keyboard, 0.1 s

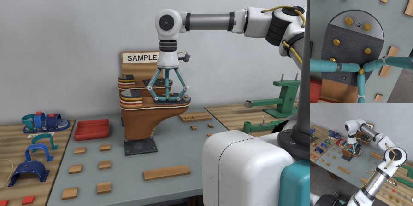R 46 291 690, 1 100 1, -3 1 -100, 9, tips 0 -11 167, 9 5 167, -10 5 167. Base. Camera 485, 0 38 93, 100 0 0

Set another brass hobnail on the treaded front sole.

> f1 x9
